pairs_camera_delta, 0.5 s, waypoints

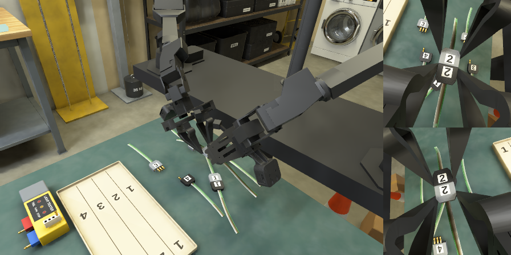R 32 50 663, 41 91 8, -75 38 -54, 31. L 61 67 635, -38 41 83, 76 -37 54, 31. Camera 518, 2 -81 -59

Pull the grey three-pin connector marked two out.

R: position x=-6 y=+1 z=+4 rotation rx=+0.8 ry=-0.4 rz=+0.3 grip=-10 | L: position x=+1 y=+7 z=-2 rotation rx=-0.3 ry=+0.1 rz=-0.3 grip=-10
